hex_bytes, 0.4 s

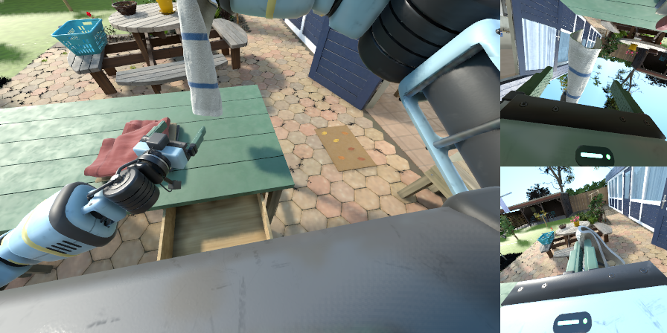R -142 -9 530, -24 0 97, 97 -1 24, 6. L -189 319 353, 20 9 97, -98 1 20, 108. Base. Head -10 55. Camera 1338, 0 82 57, 100 0 0

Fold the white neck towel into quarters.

800800800800800800EF980080080080080080003D800800800800800
